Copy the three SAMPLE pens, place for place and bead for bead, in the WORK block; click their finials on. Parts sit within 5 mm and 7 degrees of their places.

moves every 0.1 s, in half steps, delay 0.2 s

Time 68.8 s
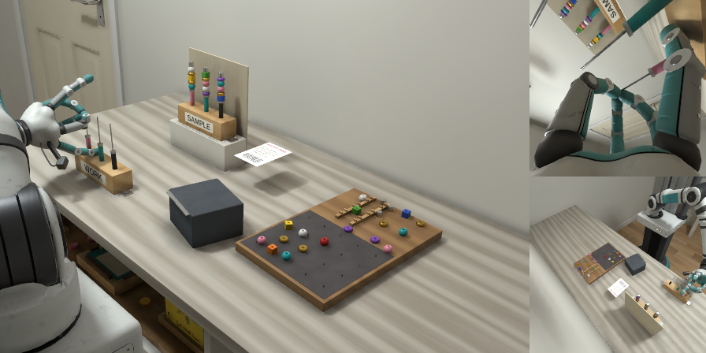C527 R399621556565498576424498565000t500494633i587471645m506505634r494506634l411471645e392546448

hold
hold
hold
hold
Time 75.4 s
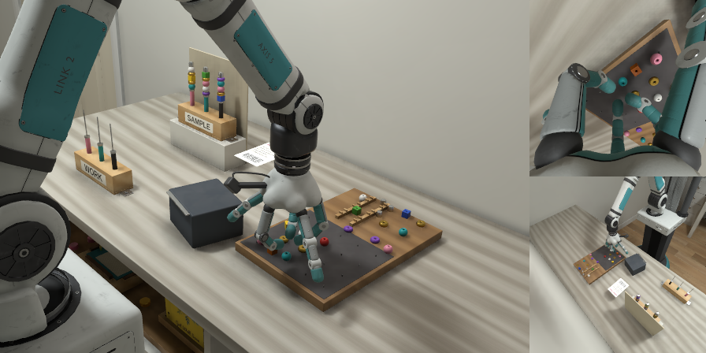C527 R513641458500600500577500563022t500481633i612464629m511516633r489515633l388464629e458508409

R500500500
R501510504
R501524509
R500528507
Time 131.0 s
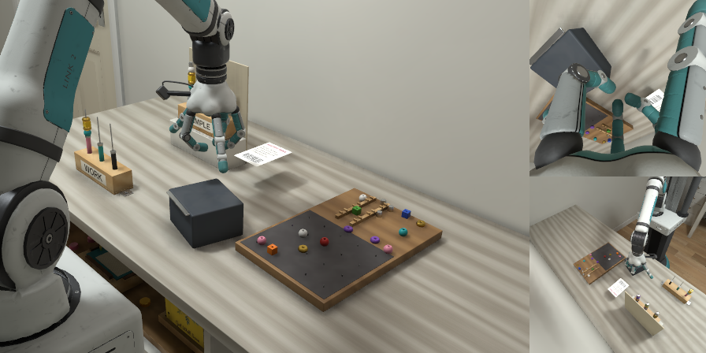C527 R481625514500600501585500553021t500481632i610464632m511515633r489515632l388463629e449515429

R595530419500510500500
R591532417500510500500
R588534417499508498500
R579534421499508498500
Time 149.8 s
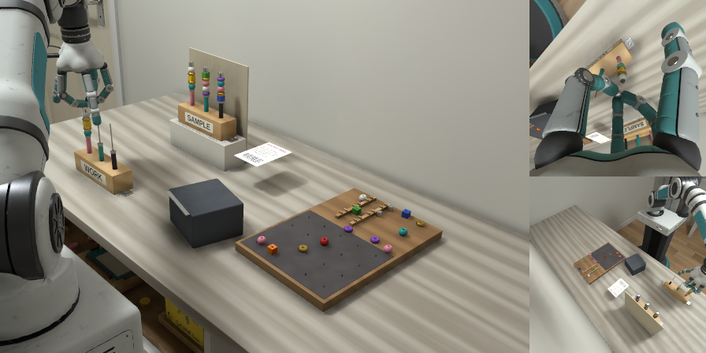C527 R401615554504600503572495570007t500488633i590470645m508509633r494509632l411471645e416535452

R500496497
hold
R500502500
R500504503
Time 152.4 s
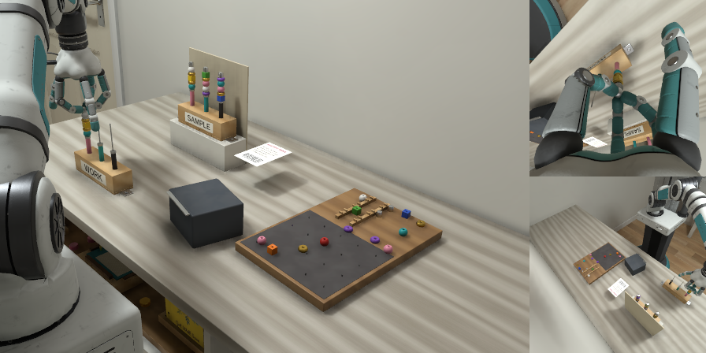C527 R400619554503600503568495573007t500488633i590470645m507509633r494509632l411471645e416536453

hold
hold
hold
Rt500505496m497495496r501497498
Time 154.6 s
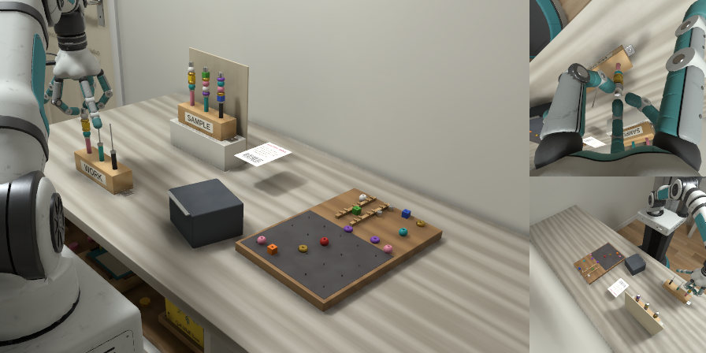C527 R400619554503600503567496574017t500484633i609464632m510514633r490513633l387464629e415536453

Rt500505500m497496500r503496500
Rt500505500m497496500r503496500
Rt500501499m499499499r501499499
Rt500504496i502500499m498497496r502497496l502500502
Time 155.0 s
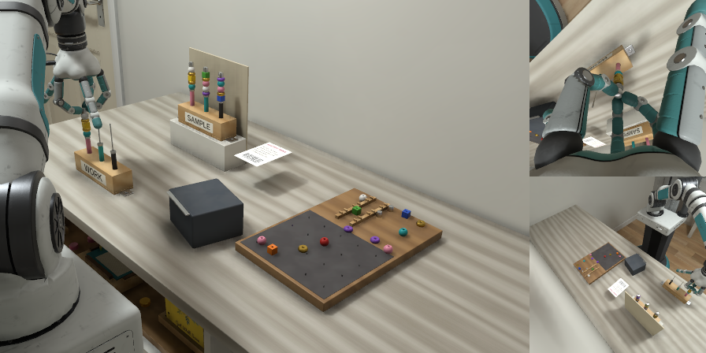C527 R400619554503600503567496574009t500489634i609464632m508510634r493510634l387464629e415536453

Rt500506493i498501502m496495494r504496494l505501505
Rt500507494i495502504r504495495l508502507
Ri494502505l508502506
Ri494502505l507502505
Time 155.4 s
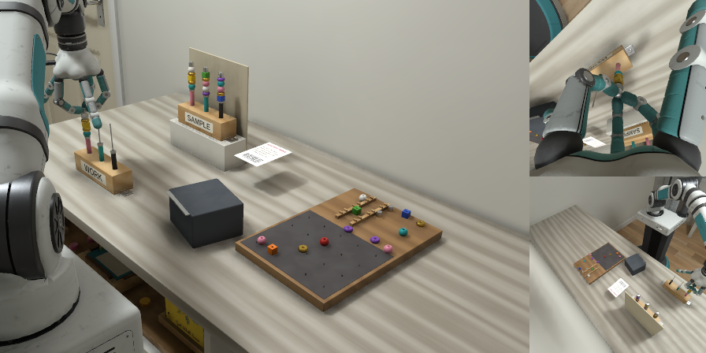C527 R400619554503600503567496574008t500489632i609464632m508510632r493510632l390464632e415536453

Ri494502505l505502504
Ri494502504l506502504
Ri497501502l506502504
Ri498501501l503501502
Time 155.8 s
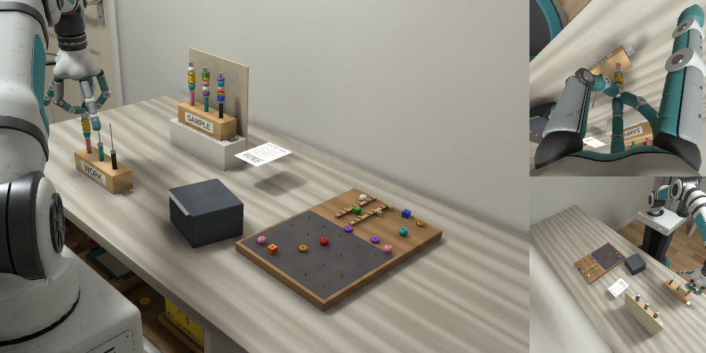C527 R400619554503600503567496574008t500489632i601467639m508510632r493510632l399467639e415536453

Ri497501502l503501502
R502496499
R502496503i496501502
R501498504
hold
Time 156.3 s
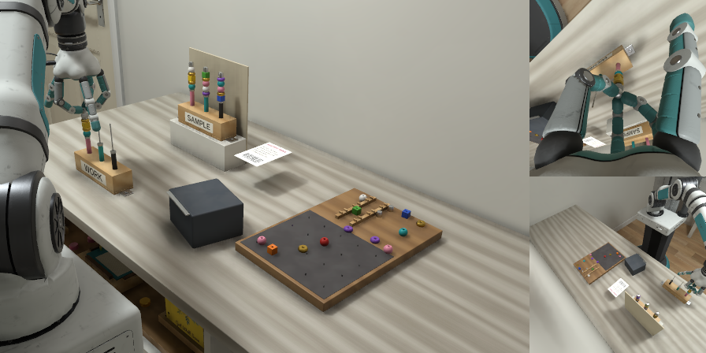C527 R400619554503600503567496574008t500489632i596469642m508510632r493510632l404469642e416536453

Ri497501501
hold
Ri496501502
Rt500503498i499500500m498498498r502497498
Rt500500501i502499499m500499500r500499500
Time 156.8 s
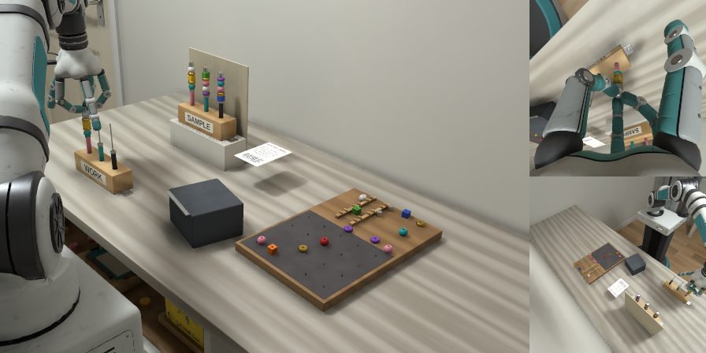C527 R400619555503600503567496574008t500489632i591470644m508510632r493510632l405469643e415537454

Rt500499500m500501500r500501500
R500498497m501501500r499501500
Rt500499499
Rt500498499m501501499r499501499
Rt500494500i502500499m503504500r497504500l499500499
Rt500494500i510497494r497505500l491497494
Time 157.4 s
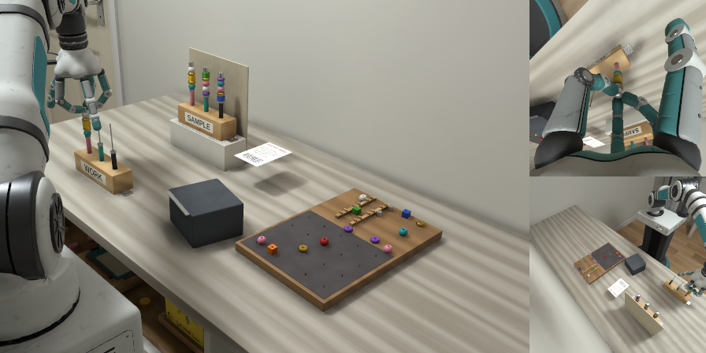C527 R400619555503600503567496574011t500487632i593469643m509511632r492511632l405469643e415537454

Ri514496491l487496490
Ri513496491r499502500l487496490
Ri510497492l492497493
Ri506498494
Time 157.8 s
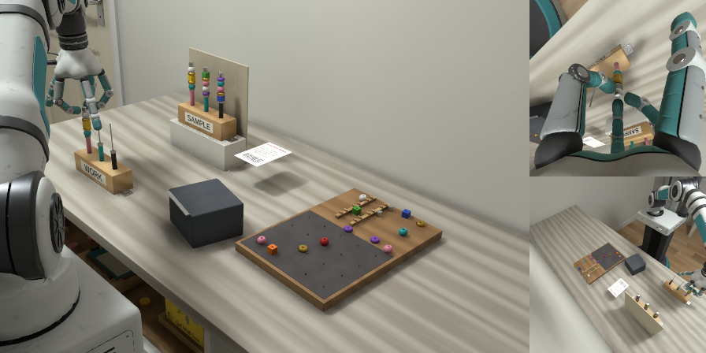C527 R400619555503600503567496574021t500481632i604466637m511515633r489515632l395466636e415537454

Ri504499496l494498495
hold
Ri502499498l496499496
R500486497
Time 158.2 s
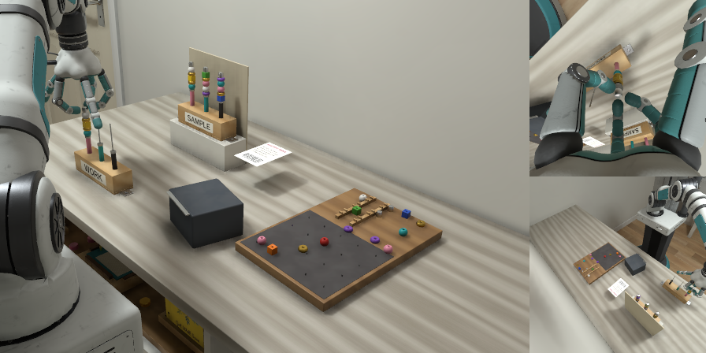C527 R400619555503600503567496574022t500481632i611464630m511515633r489515632l390464632e415537454

R501468494
R521460485
R555466467
R588476454500498500500
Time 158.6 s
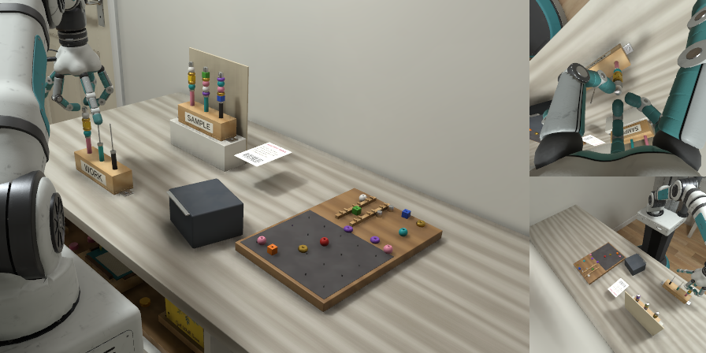C527 R400615554503600503567495574022t500481632i612463629m511515633r489515632l387463629e416534452

R604488445
R611496442498498501500
R611500442
R611504442498498501500
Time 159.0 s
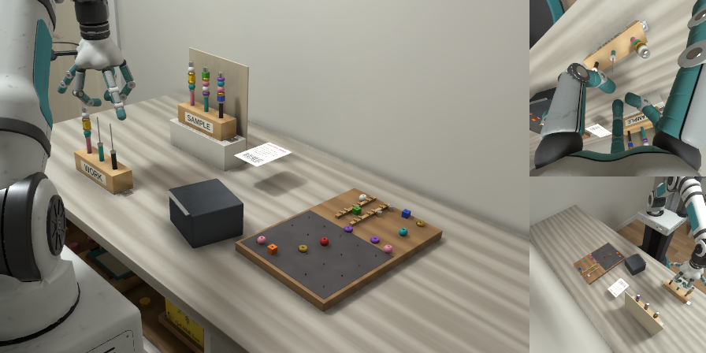C527 R420611544503600504566496575022t500481632i612463629m511515633r489515632l387463629e426522442

R610506441499496498500
R613510441
R611512442499498498500
R611512442498498501500
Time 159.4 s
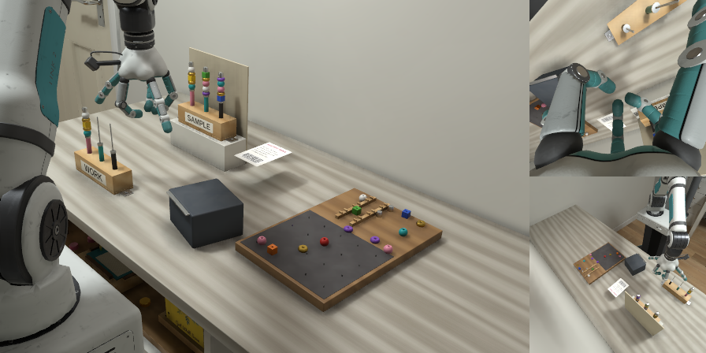C527 R445613532502600503565496576022t500481632i612463629m511515633r489515632l387463629e435515433

R611512442498498501500
R611516442
R610518443499498498500
R608518442
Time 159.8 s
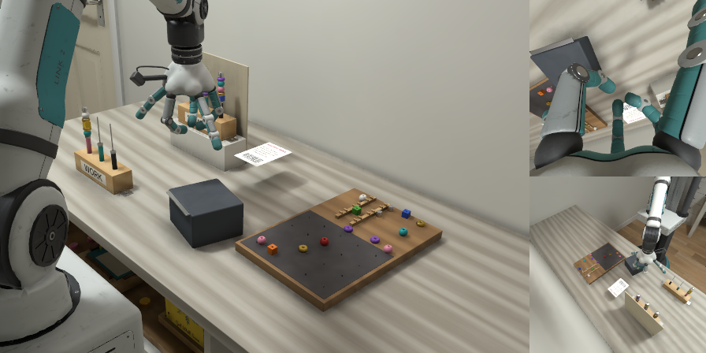C527 R470616519501600502563498577022t500481632i612463629m511515633r489515632l387463629e443512427

R608518442499498498500
R610522443
R610524443498498501500
R610524443498496501500
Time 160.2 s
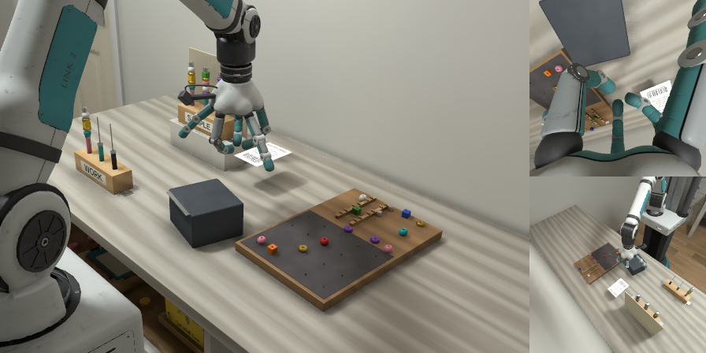C527 R494621506501600502562498578022t500481632i612463629m511515633r489515632l387463629e452513424

R610526443
R607528443499498498500
R607530443
R607532443499498498500
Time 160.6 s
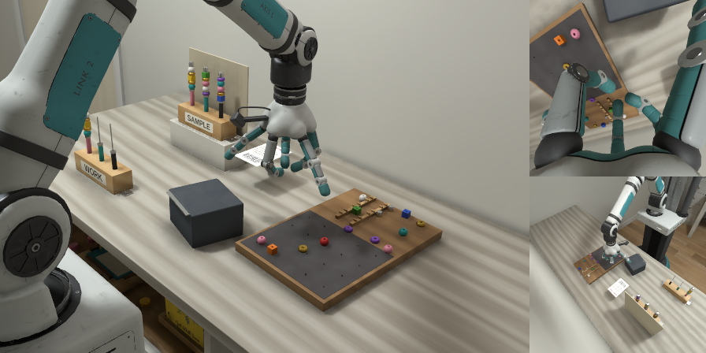C527 R521628493500600501560500580022t500481632i612463629m511515633r489515632l387463629e464517423

R606536446
R600538448500498500500
R591536452
R574530462
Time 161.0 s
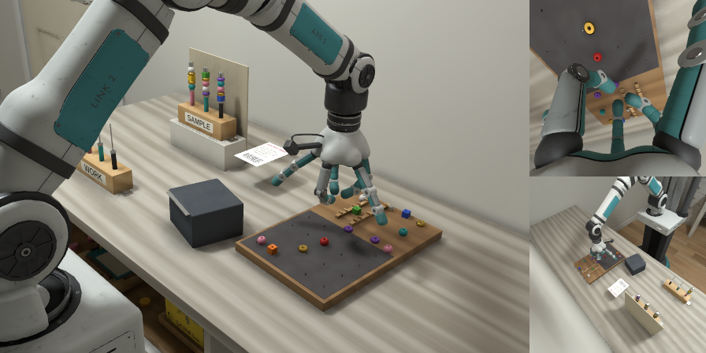C527 R545636481499600500559500581022t500481632i612463629m511515633r489515632l387463629e477525422

R550522474500498497500
R527514483
R509504491499500498500
hold
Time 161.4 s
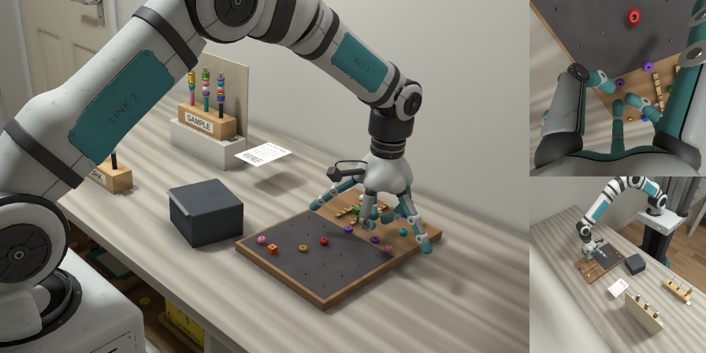C527 R557642474500600500558500581022t500481632i612463629m511515633r489515632l387463629e484531422

hold
R500498500
hold
R498506501
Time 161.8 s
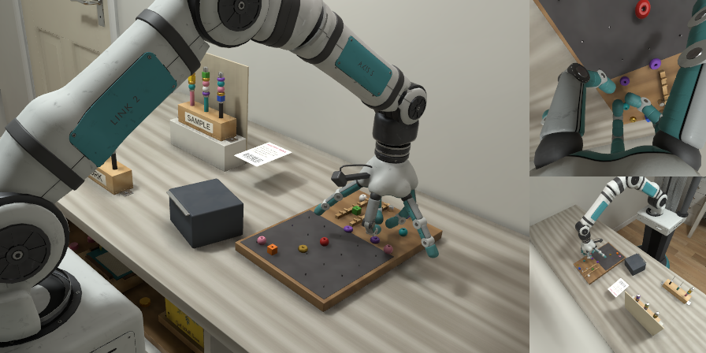C527 R557642474500600500558500581022t500481632i612463629m511515633r489515632l387463629e484531422

R497520510
R497528512
R497530510
R496526505
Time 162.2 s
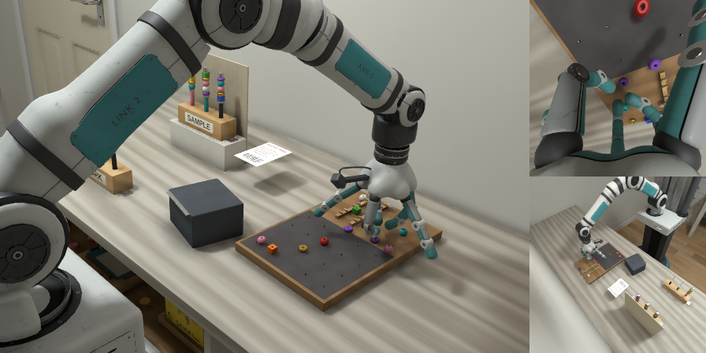C527 R557645476500600500558500581022t500481632i612463629m511515633r489515632l387463629e485533423

R498524501
R499516498
R499506498
hold
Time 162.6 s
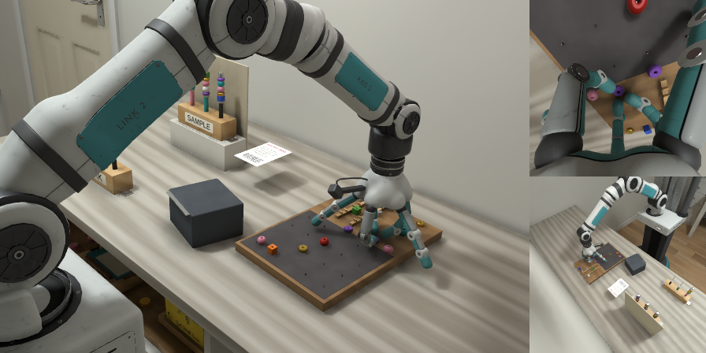C527 R557652477500600500558500581022t500481632i612463629m511515633r489515632l387463629e487536425

hold
Rt500501500m499499500r501499500
Rt500504500m497496500r503496500
hold
Rt500504501m497496500r502496500
Rt500501499i500500501m499499498r500499499l501500501
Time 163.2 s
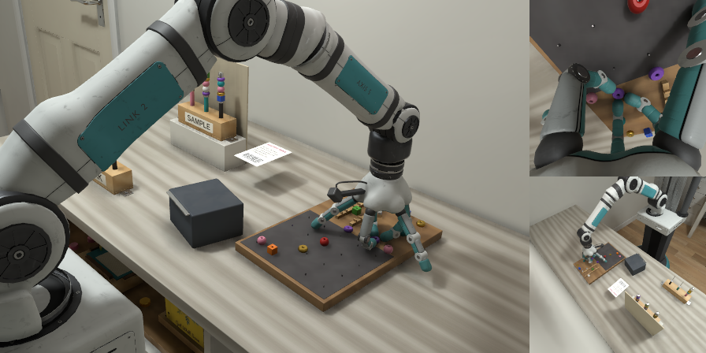C527 R556652477500600500558500581017t500483632i612463629m510513633r491514633l387463629e487536425

Rt500503497i498501502m498497496r501498497l504501504
Rt500504496i494502505m498497496r502497497l506502505
Ri494502505m498497498r502498498l506502505
R499496498i494502505r502498499l506502505
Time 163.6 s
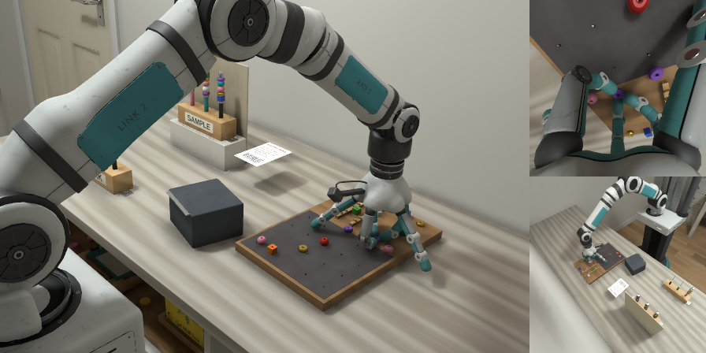C527 R556652477500600500558500581013t500485631i610464631m508512631r492511631l390464632e487536425

R499480498t500504497i494502505m498496498l506502505
R494462499t500505497i494502505r502497499l506502505
R468450501i494502504r502497498l506502504
R436446504t500506496i494502504m497496497l506502504
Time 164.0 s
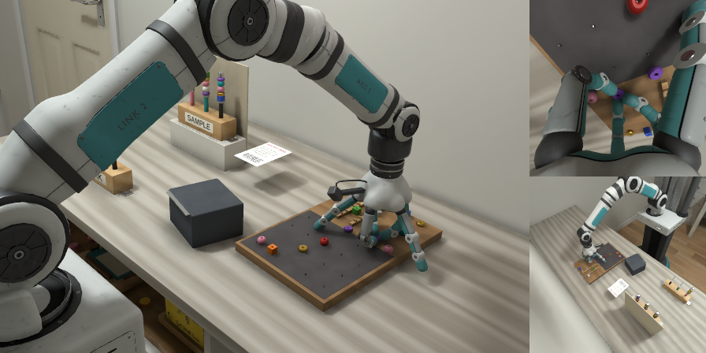C527 R556649477500600500558500581013t500485631i605466636m508512632r492511631l396466637e485534424

R405448509500502500500i494502504r503497498l505502503
R386458513i493502504l505502503
R380464518500502500500i493502504m497495498l505502503
R379466520i494502503l504501502
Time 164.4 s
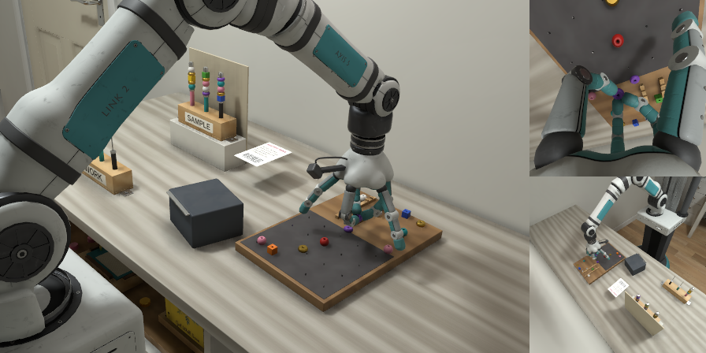C527 R537637480501600500559500581012t500485632i597468641m508512632r492511632l403469642e472521421

R379468523i495502503l504501502
R381470529500502503500
R383472532m498495496l503501501
R382474535
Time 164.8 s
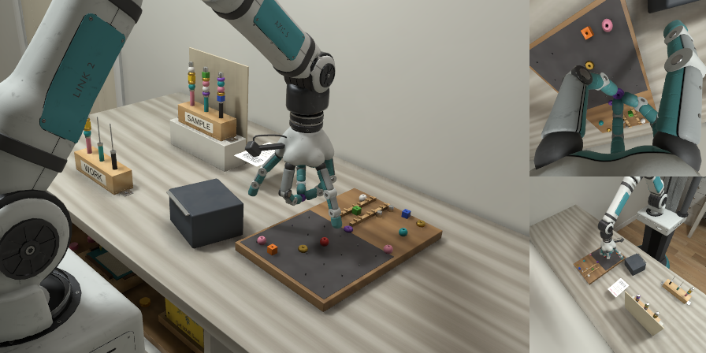C527 R513631485501600500560499580012t500485632i591470644m508511632r492511632l408470644e457512419

R382474538501502502500
R383474542
R385474546
R387476549
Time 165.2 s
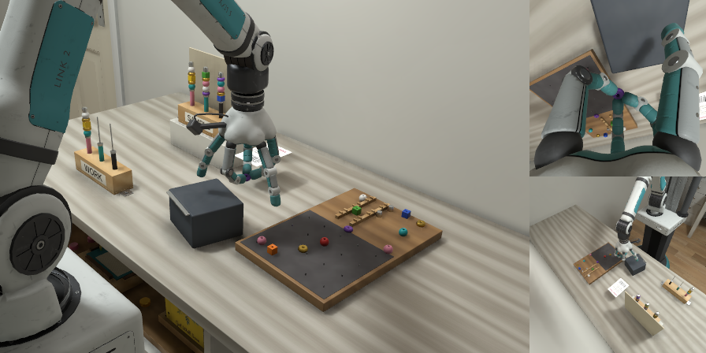C527 R487626494501600500561499579012t500485632i589471645m508511632r493511632l410471645e446508417

R388478553501502502500
R389478558
R390480559
R394482562500502503500
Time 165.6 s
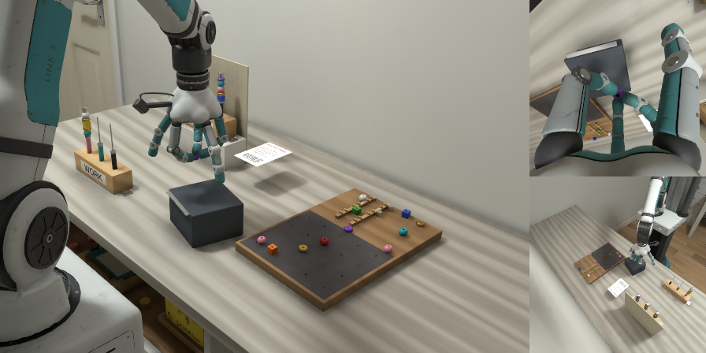C527 R462621506501600500562499579012t500485632i589471645m508511632r493511632l410471645e438508421

R395482566
R397484569501502502500
R398488571
R402490573
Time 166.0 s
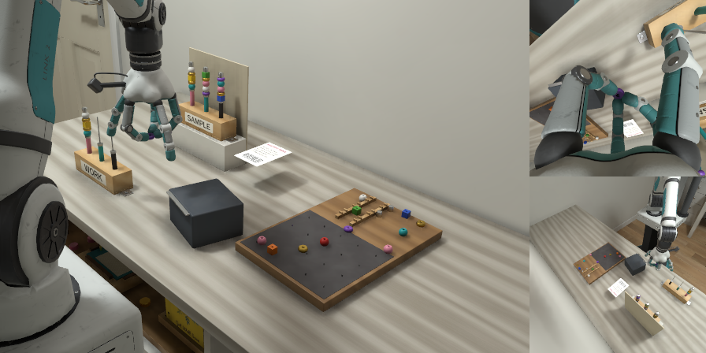C527 R435617523500600500563500578012t500485632i589471645m508511632r493511632l410471645e431512430

R411492571501502502500
R424496565t500507495m498495497r501496498l501500500
R443498548
R463498531
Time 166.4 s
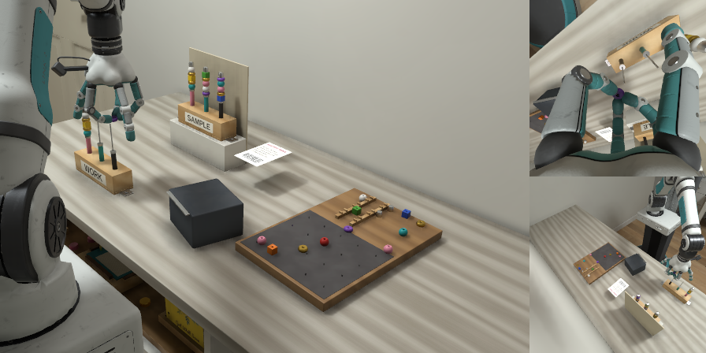C527 R415616539500600499564500577012t500485632i589471645m509511632r493511632l411471645e423522442

R482498513
hold
hold
hold
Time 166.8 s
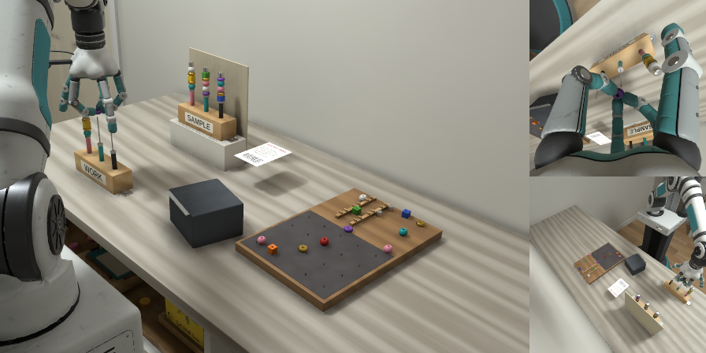C527 R410616544500600500564500577012t500485632i589471645m508511632r492511632l411471645e421526445

hold
R499498498
R498502501
R497506502
R497508502
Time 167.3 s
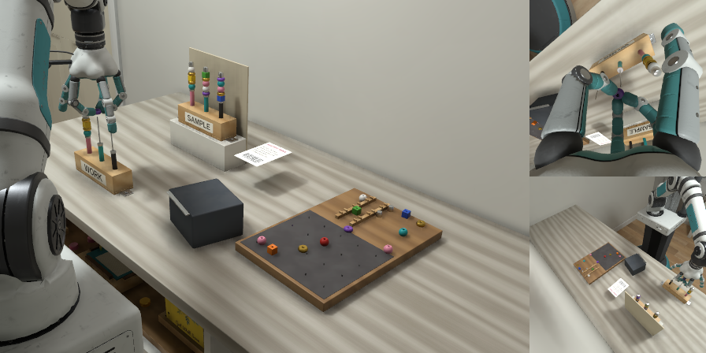C527 R410616544500600500564500577012t500485632i589471645m508511632r492511632l411471645e421526446

R497508502
R499508498
R500508497
R500504497
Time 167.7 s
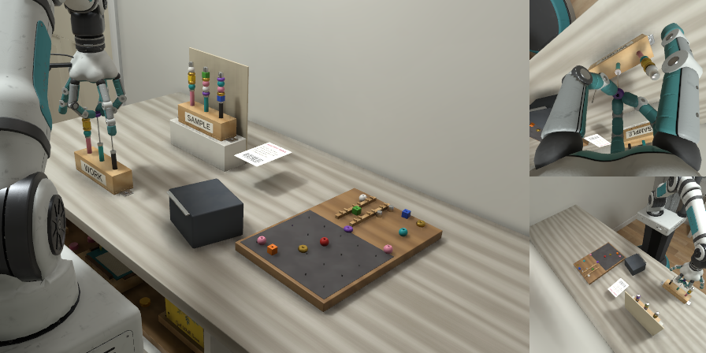C527 R410618545500600500564500577012t500485632i589471645m508511632r492511632l411471645e421527447

hold
hold
R499520496
R499542496t500507494m499495498r502497498
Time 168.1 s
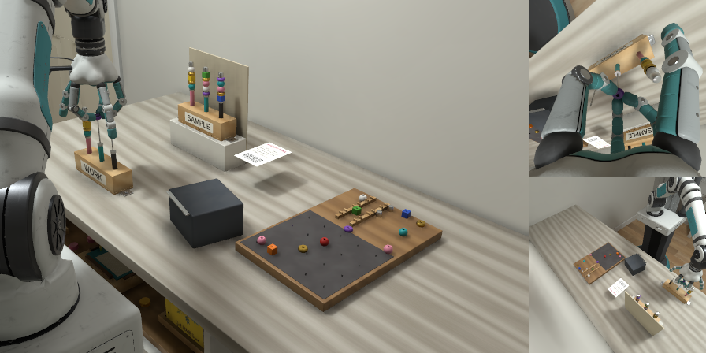C527 R410620545500600500564500577012t500485632i589471645m508511632r492511632l411471645e421528447

R499552498
R499550498
R500540497
R500524497
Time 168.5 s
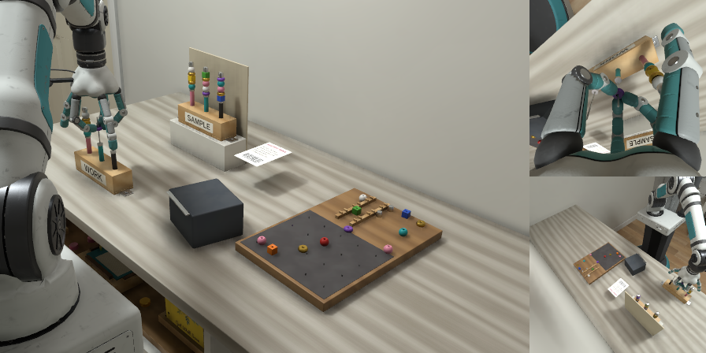C527 R410629545500600500564500577012t500486632i589471645m509511633r492511632l411471645e420531450

R500510497
hold
hold
hold
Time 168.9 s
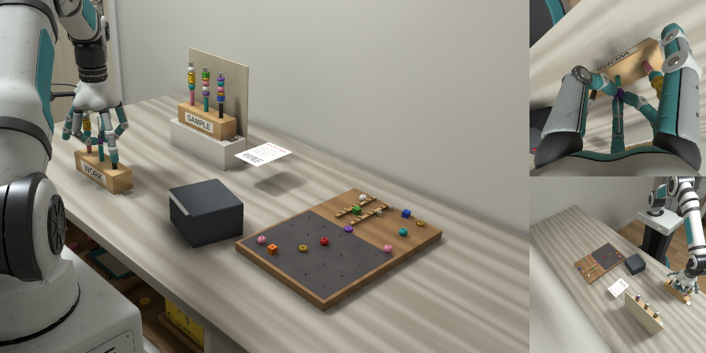C527 R410634545500600500564500577012t500486632i589471645m509511633r492511632l411471645e420532451

Rt500504497m499497498r501499499
Rt500500501m500499500r500499500
Rt500499500m500501500r499500500
Rm501501500r499501500
Rt500499499
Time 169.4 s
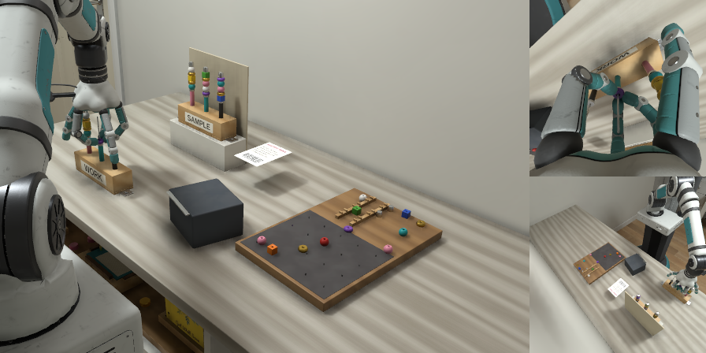C527 R410634545500600500564500577013t500485633i589471645m509512633r492511632l411471645e420532451

Rt500498500i502500499m501502500r499502500l498500499
Rt500496500i503499499m502503500r498503500l497499499
Rt500497500i504499498l496499498
Rt500499500i512496493r498502500l487496493
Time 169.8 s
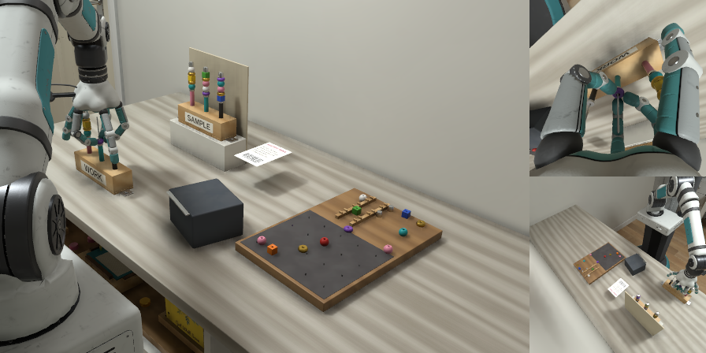C527 R410634545500600500564500577019t500482632i592470644m511514633r491513632l409470644e420532451

Ri512496492l484495490
Ri512496492l485495490
Ri510497492l490497492
Ri509497492l493498494
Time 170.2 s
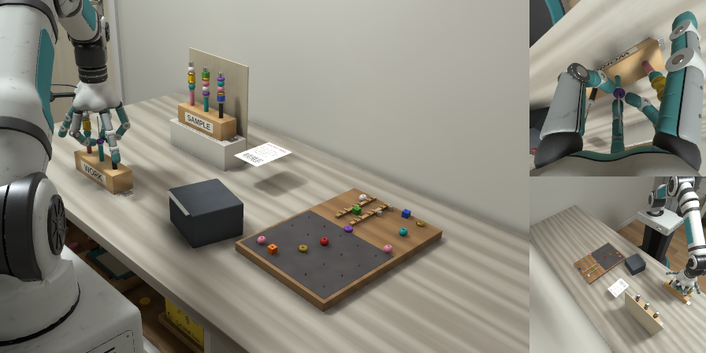C527 R410634545500600500564500577022t500481632i603467638m512515633r489515632l395466636e420532451

hold
Ri504498496l497499497
R500488497
R499468496i501499499
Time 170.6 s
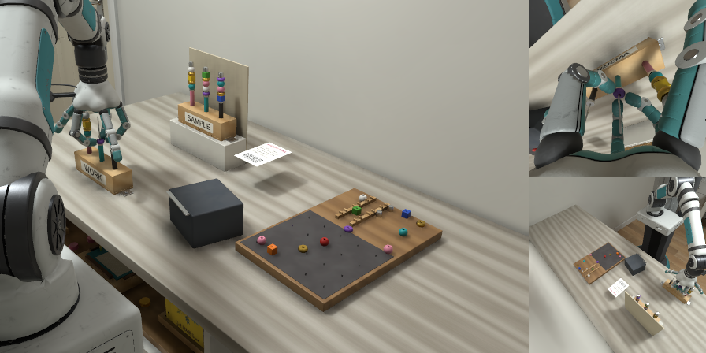C527 R410634545500600500564500577022t500481632i611464630m512515633r489515632l389464630e420532451

R499442496i501500499
R500414497
R519410489500510500500
R553424474502530499500l500500501
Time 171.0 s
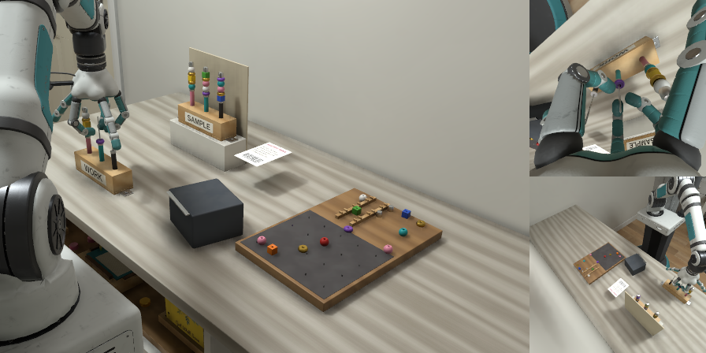C527 R410623545500600500564500577022t500481632i612463629m512515633r489515632l388464629e421528448

R582450463502546499500
R600474458500556500500l500500501
R609494456500560500500
R614502457502562499500
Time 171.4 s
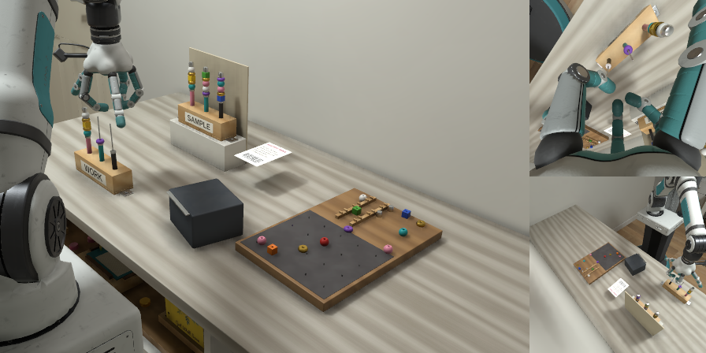C527 R426611538500600501585499553022t500481632i613463629m512515633r489515632l387463629e427519439

R616504456500564497500l499500499
R614506457500564500500
R614508460500564500500l498499498
R616510463502564499500
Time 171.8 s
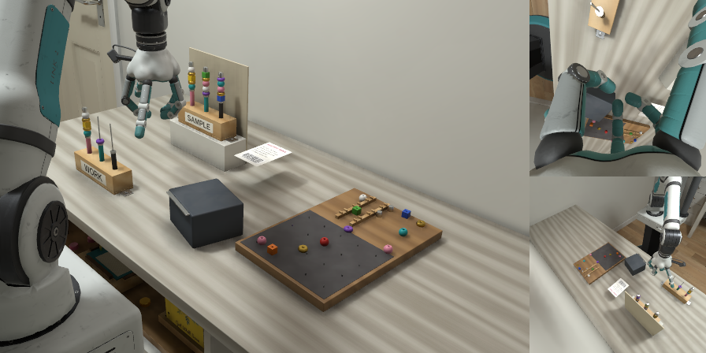C527 R455613527501600501600499500022t500481632i613463629m512515633r489515632l389464631e436515433

R619512464502566499500
R619514464502566499500
R618516465502564499500
R619518466502564499500
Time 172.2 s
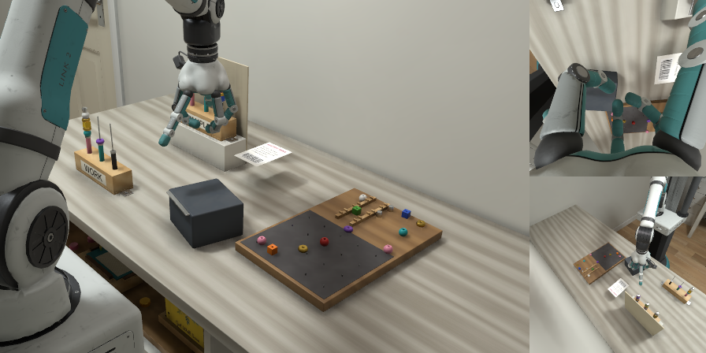C527 R481616520501600502587500452022t500481632i613463629m512515633r489515632l387463629e445515430

R620520468503566498500
R619520471503566498500
R619522474503564500500
R620524475503564500500
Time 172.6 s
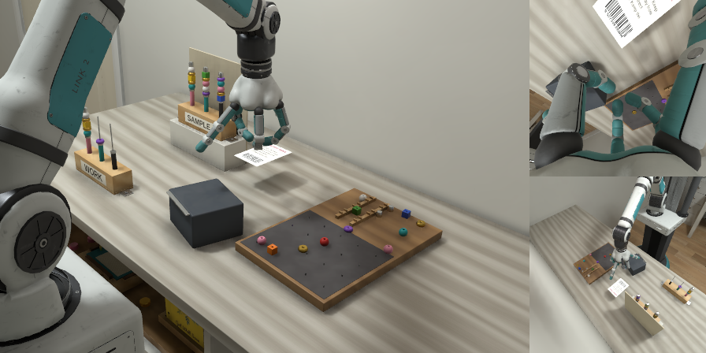C527 R504620514503600503558501418022t500481632i613463629m512515633r489515632l387463629e456518430

R618524476503564498500
R616526476503564498500
R615528479504564499500
R618530482504562499500
